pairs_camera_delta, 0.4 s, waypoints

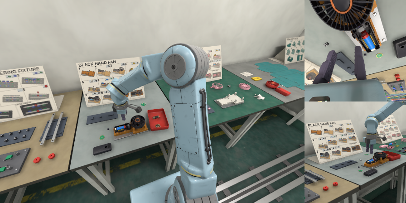R -157 89 653, -2 75 66, -2 66 -75, 40. Base. Camera 584, 0 -75 -66

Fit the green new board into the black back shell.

position x=+21 y=-40 z=+42 rotation rx=+0.0 ry=+23.9 rz=+20.6 | base forward=+0 left=+0 turn_left=+0.0
